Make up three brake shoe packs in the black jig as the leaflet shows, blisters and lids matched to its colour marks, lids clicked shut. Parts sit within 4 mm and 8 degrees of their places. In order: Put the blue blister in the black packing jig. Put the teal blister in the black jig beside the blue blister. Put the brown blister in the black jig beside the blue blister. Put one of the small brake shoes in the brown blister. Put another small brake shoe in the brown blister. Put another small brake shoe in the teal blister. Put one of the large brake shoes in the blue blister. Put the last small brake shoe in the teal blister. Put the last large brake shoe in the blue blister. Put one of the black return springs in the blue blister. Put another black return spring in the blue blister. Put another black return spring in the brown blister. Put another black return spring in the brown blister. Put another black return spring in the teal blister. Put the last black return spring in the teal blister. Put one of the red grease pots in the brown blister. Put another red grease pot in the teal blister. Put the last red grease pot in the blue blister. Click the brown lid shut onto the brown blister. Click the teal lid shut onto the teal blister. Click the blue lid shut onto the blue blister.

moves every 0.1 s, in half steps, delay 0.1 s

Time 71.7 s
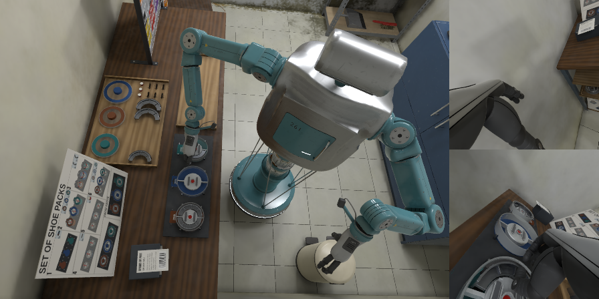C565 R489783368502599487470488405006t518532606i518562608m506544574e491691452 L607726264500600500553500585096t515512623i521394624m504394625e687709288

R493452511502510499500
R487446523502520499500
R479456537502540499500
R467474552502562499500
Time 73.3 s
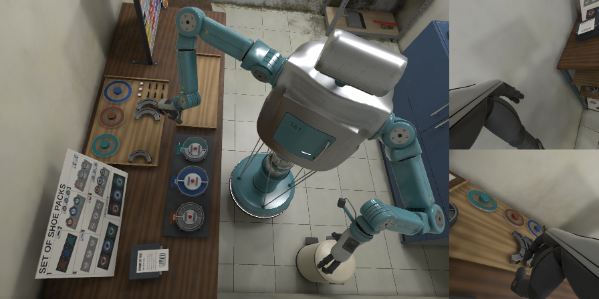C565 R459769415494600500415495552008t518531606i518563607m506544574e489666447 L607726264500600500553500585096t515512623i521394624m504394625e687709288

R453512570499578496500
R457516568498578497500
R457520568499578498500
R455526569499576498500
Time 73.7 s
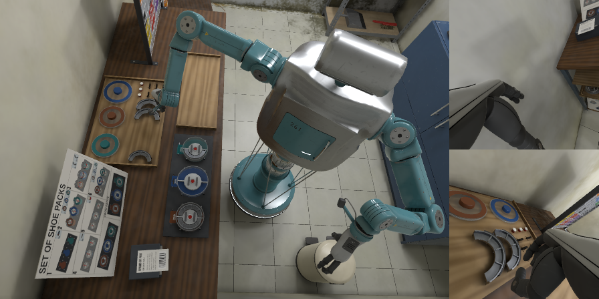C565 R449772430498600501458498591008t518531606i518563607m506544574e489672449 L607726264500600500553500585096t515512623i521394624m504394625e687709288

R455528566499574498500
R457526565499572498500
R468522553499556498500
R480516536500538500500
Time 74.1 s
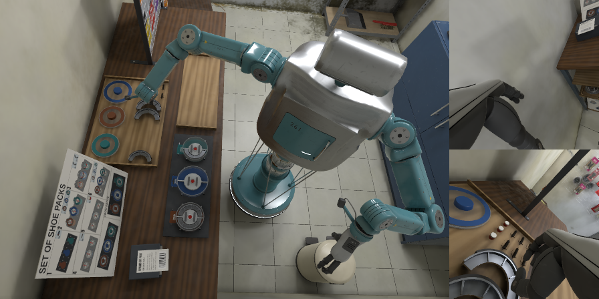C565 R439778445501600500515500599008t518531606i518563607m506544574e490692448 L607726264500600500553500585096t515512623i521394624m504394625e687709288

R488508520501520502500
hold
hold
hold
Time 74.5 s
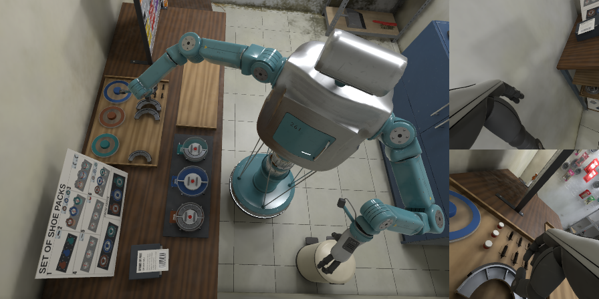C565 R438779447500600500524500597008t518531606i518563607m506544574e490696447 L607726264500600500553500585096t515512623i521394624m504394625e687709288

R502508499
R502520499
R503532498
R503538498
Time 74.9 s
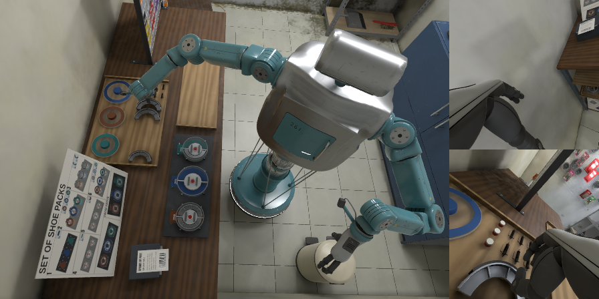C565 R438782447500600500524500597008t518531606i518563607m506544574e490698447 L607726264500600500553500585096t515512623i521394624m504394625e687709288

R502534499
R500524500
R500512500
hold
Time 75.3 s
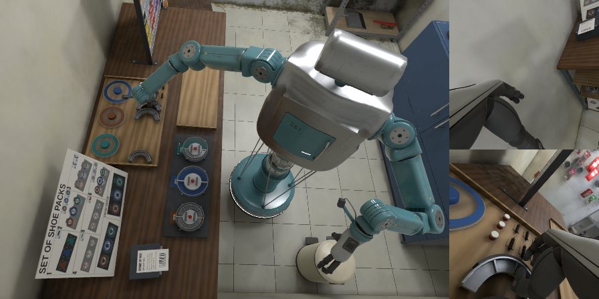C565 R438789447500600500524500597008t518531606i518563607m506544574e491704444 L607726264500600500553500585096t515512623i521394624m504394625e687709288

hold
Rt500503500i500498500
Rt500505500i500496500
hold
Ri501496500
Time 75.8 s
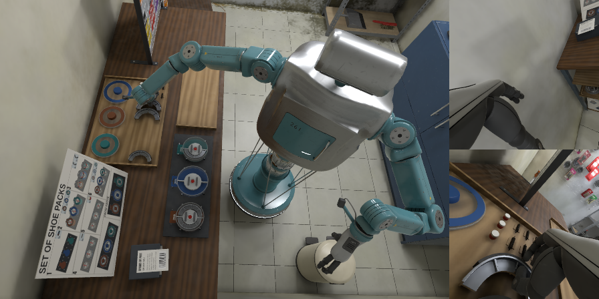C565 R438789447500600500524500597003t518534606i518561607m506544574e491704444 L607726264500600500553500585096t515512623i521394624m504394625e687709288

Ri501496500
Rt500501500i501496500
Rt500502500i500496500
Rt500502500i499500500
Rt500498500i499500500
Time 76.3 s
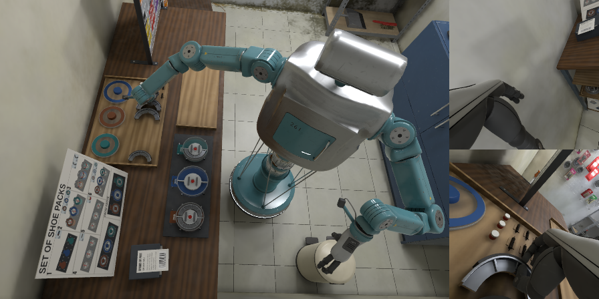C565 R438789447500600500524500597000t518536607i519556608m506544574e491704444 L607726264500600500553500585096t515512623i521394624m504394625e687709288

Rt500503497i501496497m500500499
Rt501508495i502491495m500500497
Rt501512493i502488493
Ri502490494m500500497
Rt501511494i501489494m500500497
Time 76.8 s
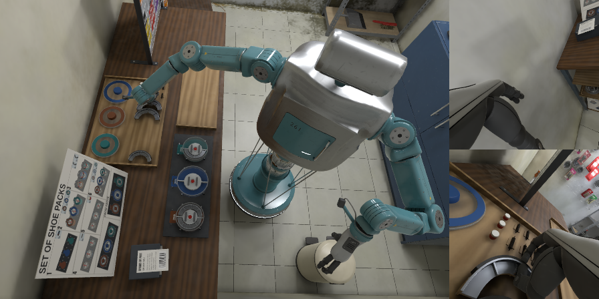C565 R438789447500600500524500597000t518537605i523555607m507544571e491704444 L607726264500600500553500585096t515512623i521394624m504394625e687709288

Rm500500497
Rt502511494m500500497
Rm500500497
hold
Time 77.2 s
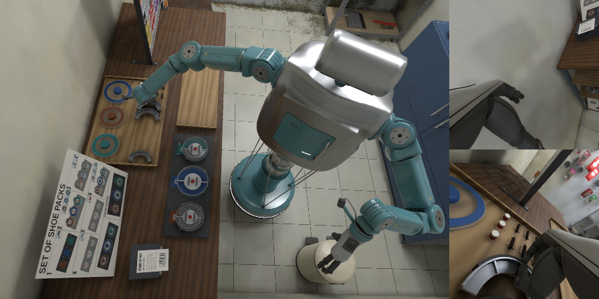C565 R438789447500600500524500597000t517537606i519555608m507544568e491704444 L607726264500600500553500585096t515512623i521394624m504394625e687709288

Rm500500497
hold
hold
R498500501m500501498
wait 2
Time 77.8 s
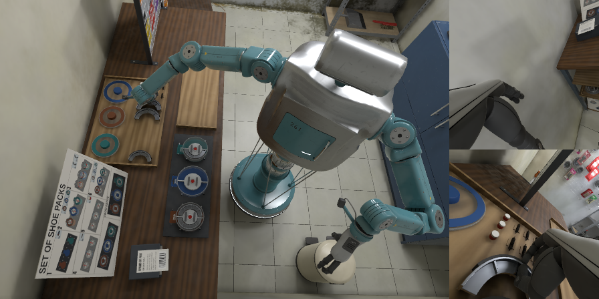C565 R438789447500600500524500597000t517537606i519555608m507544563e491704444 L607726264500600500553500585096t515512623i521394624m504394625e687709288

hold
R500484500
R499462498
R497432490
R495416474500494500500
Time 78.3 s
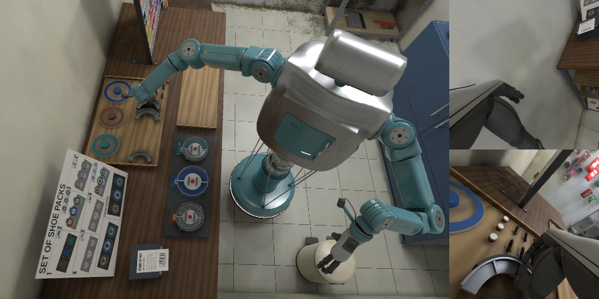C565 R438783447500600500524500597000t517537606i519555608m507545563e490698447 L607726264500600500553500585096t515512623i521394624m504394625e687709288

R484434441499468498500
R478466411498442497500
R473484391496430498500
R469490384496428498500
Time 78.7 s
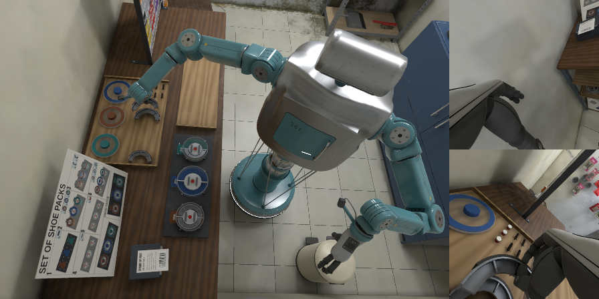C565 R435772435501600500501500600000t518537606i519554608m507545563e489693447 L607726264500600500553500585096t515512623i521394624m504394625e687709288

R471490380496428498500
R477490378494426499500
R486492379494426499500
R497494380497424500500
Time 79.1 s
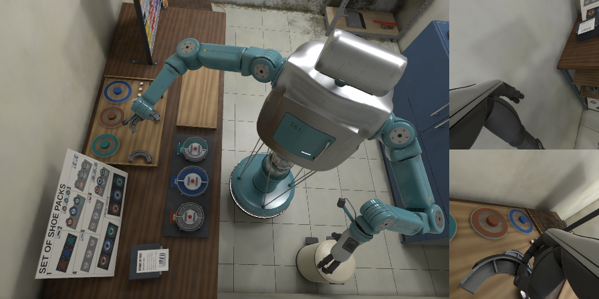C565 R430769410503600498450503586000t518537606i519555608m507545563e488700441 L607726264500600500553500585096t515512623i521394624m504394625e687709288

R508496381499422498500
R516498385498422497500
R527500389496422495500
R538500393498422497500
